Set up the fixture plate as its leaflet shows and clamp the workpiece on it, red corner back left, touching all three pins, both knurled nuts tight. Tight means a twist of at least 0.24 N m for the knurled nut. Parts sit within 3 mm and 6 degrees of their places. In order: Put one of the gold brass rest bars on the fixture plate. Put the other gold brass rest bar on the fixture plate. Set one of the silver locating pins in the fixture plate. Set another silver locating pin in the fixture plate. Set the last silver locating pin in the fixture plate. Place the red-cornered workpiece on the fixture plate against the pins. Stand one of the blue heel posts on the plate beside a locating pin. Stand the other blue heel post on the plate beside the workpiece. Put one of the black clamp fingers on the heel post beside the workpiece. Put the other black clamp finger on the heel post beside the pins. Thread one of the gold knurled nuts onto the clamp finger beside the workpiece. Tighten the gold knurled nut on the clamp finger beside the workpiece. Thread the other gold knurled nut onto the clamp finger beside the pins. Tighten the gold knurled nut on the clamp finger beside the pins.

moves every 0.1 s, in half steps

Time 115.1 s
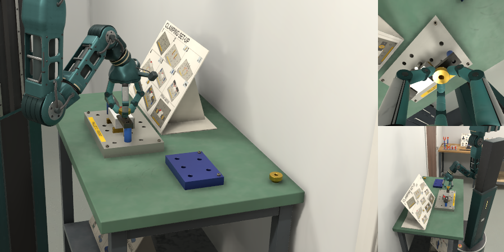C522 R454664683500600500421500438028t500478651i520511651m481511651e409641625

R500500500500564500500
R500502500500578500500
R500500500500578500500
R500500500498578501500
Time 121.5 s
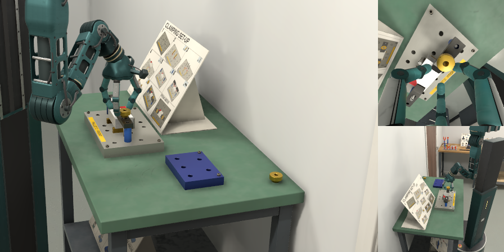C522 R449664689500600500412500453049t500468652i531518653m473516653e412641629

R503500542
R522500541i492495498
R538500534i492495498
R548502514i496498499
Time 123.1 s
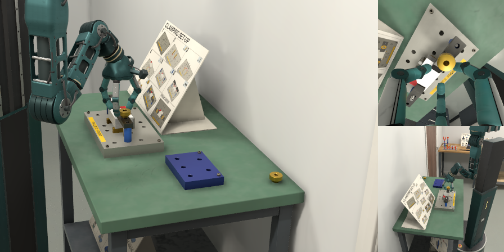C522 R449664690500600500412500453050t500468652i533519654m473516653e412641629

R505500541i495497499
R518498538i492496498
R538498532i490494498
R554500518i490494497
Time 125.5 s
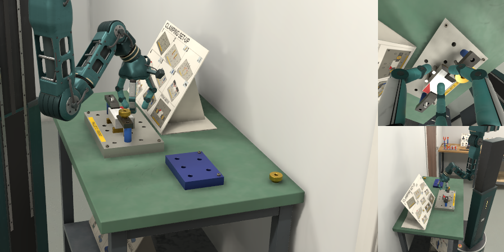C522 R461664691500600500412500453043t500468652i522513651m473516653e416642636

R485500461i504502502
R476500469i505503502
R462502477i507504502
R465502489
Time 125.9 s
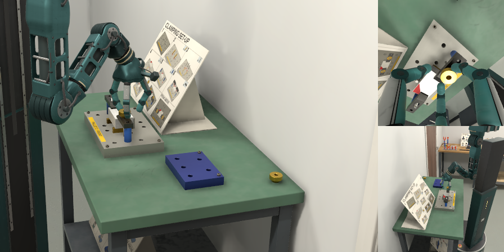C522 R456664685500600500412500453048t500468652i530517654m473516653e412641630

R480500498
Ri499499499
R501500502i498499499
hold
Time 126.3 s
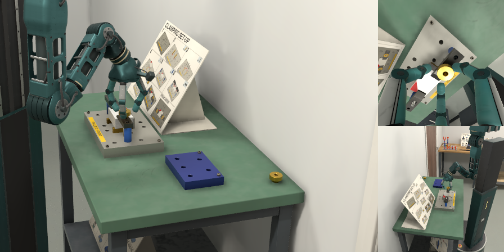C522 R454664685500600500412500453049t500468652i531518653m473516653e411641628

R493500503i496498499
R477500508
R468500518i495497498
R474500531i494497498
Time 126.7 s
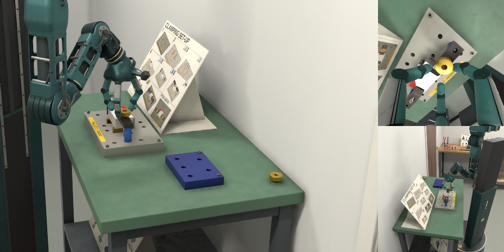C522 R450664688500600500412500453049t500468652i530518653m473516653e412641628

R488500538i494496498
R506500543i494496498
R522500541i493496498
R539500531i493496498
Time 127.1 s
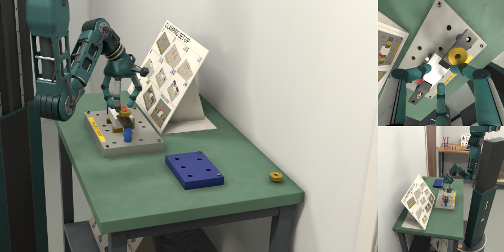C522 R450664696500600500411500454044t500468652i524514651m473516653e415642635

R549502514
R551502493i500500501
R539502475i502501502
R521500463i503502502
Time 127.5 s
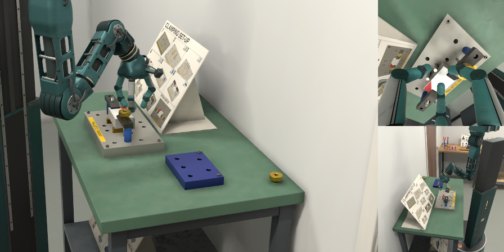C522 R460664694500600500412499453042t500468652i522513651m473516653e416641637

R502500458i504502502
R487500460i506504502
R476500469i507504502
R462502477i508505502
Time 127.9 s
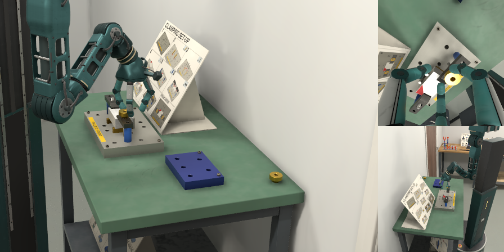C522 R458664686500600500412500453046t500468652i527516653m473516653e413642631

R455502491i505503501
R456500504
R465500519i499499500
R476502530i498499500
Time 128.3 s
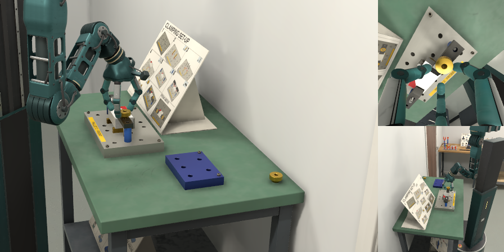C522 R450664688500600500412500453049t500468652i531518654m473516653e412641628

R492502536i496498499
R507500541
R521498539i492496498
R538498532i491495498
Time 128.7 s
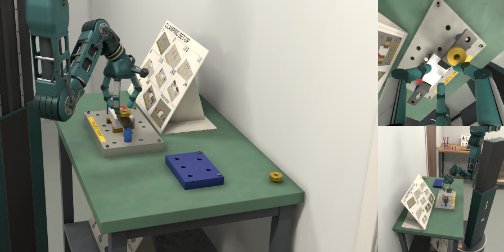C522 R450664695499600500411499454049t500468652i531518653m473516653e415642634

R553500517i491495498
R559502494
R544502475
R523502462i503501501
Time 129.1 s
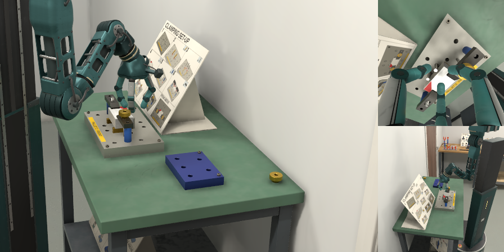C522 R460665694499600500411499453042t500468652i522513651m473516653e416641637

R502498458i504502501
R487498460i505503501
R476502469i506503501
R464502476i507504502
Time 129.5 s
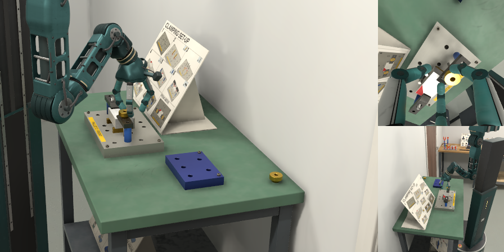C522 R458664686500600500412500453046t500468652i527516652m473516653e413641631

R455500491i504502501
R454500504
R465500519i499499500
R476502530i497498500
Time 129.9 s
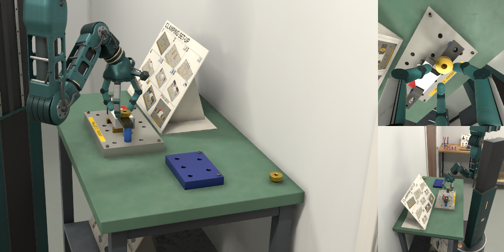C522 R450664688501600500412500453049t500468652i531518653m473516653e412641628

R492502536
R507500541i496498499
R520498537i494497498
R538498532i492495498
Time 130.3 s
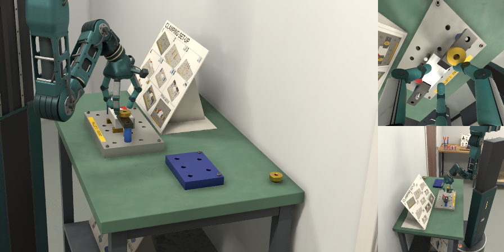C522 R449665695499600500411499454049t500468652i531518653m473516653e414642634

R553498517i491495498
R562500497
R553506475
R537504460i503502501
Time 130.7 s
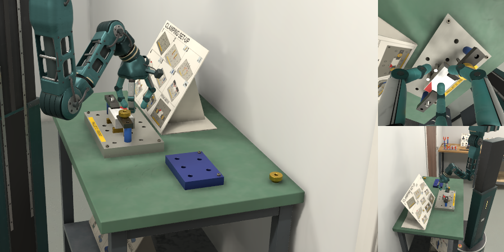C522 R461665694499600499411499454043t500468652i523513651m473516653e416641637

R513498453i503502501
R487496454i504502501
R472498464
R464502476
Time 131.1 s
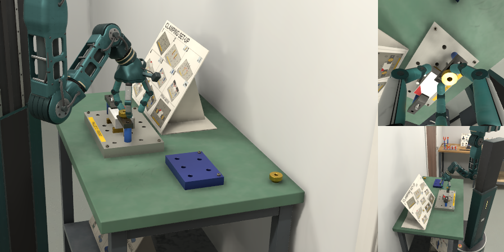C522 R458664685500600500412500453046t500468652i527516653m473516653e412641630

R468502487
hold
hold
hold
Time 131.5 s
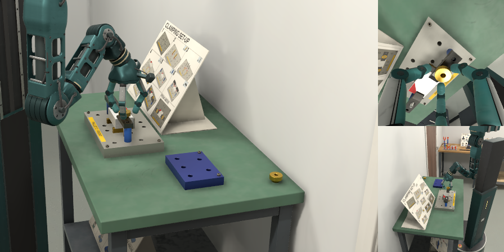C522 R454665684500600500412500453046t500468652i527516653m473516653e410641627

hold
R500502496
R501504491500496500500
R499502492500474500500
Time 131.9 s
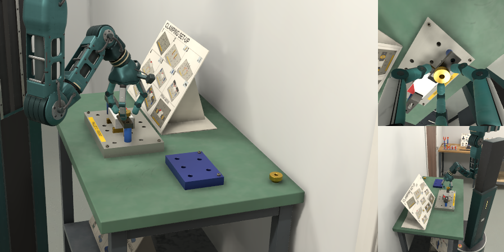C522 R454665683500600500413500450046t500468652i527516653m473516653e410641626

R498500496500456500500
R500500500502466499500
R501500502502486499500
hold
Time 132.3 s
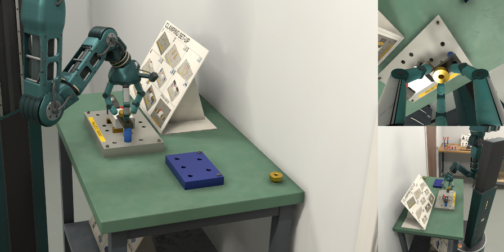C522 R454665683500600500425500434046t500468652i527516653m473516653e408641624

Rt500503500i497498500m503498500
Rt500508500i492496500m507496500
Rt500512500i489494500m511494500
Rt500504499i495497498m505497498
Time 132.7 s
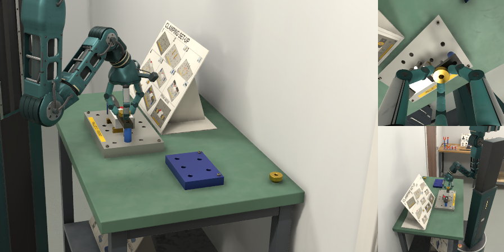C522 R454665683500600500425501434033t500476653i522513653m479512653e408641624

Rt500509495i486492493m513492493
Rt500516492i478488487m521488487
R500500500500506500500m520488489
R500498500500528500500t500516493i478487488m521488489
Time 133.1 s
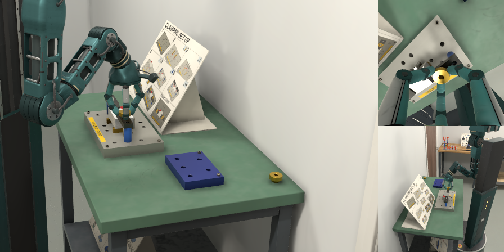C522 R454665683500600500422500437030t500477651i520512652m480512651e408641624

R500498500500552500500t500518491i476486485m524486486
R500498500500566500500t500519491i475485485m525486485
R500498500500564500500t500521489i472484482m527484482
R500498500500540500500
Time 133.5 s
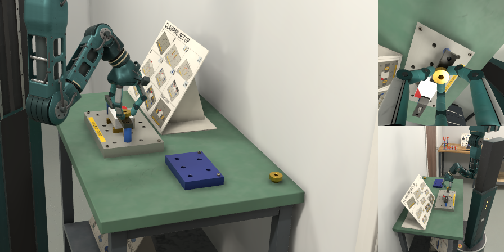C522 R454665683500600500403500476028t500478651i520511651m480511651e411641627

Rm527484483
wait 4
R500496500
hold
hold
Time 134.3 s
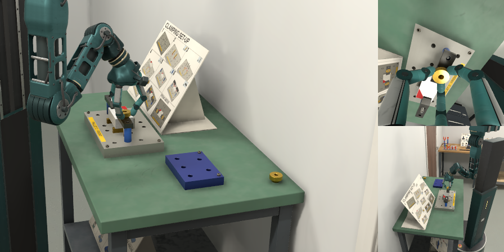C522 R454665683500600500403500478028t500478651i520511651m481511651e411641628

R500496500500526500500
R500496500500546500500
R500496500500534500500
R500496500500514500500
